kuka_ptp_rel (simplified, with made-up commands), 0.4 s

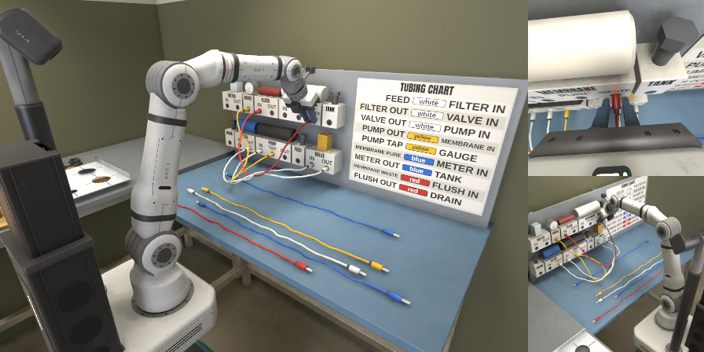R joints 7 11 85 5 48 -9, 676 -54 262, 61 0 -79, 0 -100 0, 22. Torso joints 281. Camera -255 -664 531, 68 61 -40, 66 -75 -2

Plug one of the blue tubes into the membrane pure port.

PTP_REL {A1 -0.08, A2 -2.09, A3 0.88, A4 -1.62, A5 1.02, A6 2.69}
